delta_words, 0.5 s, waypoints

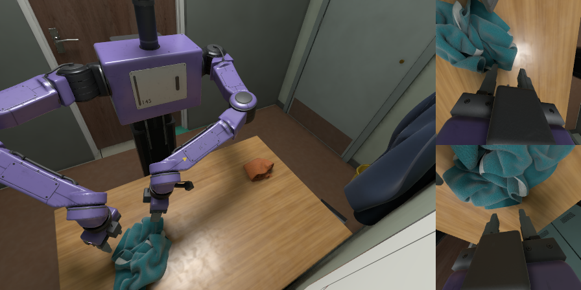R -267 691 249, 0 100 0, -22 0 -97, 45. L -154 682 343, -24 97 -4, -17 0 98, 45. Base. Camera 1597, 6 71 70, 100 -8 0

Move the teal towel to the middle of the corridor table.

R down 64 ccw 2 L right 1 down 63 tipaway 0 B500500500
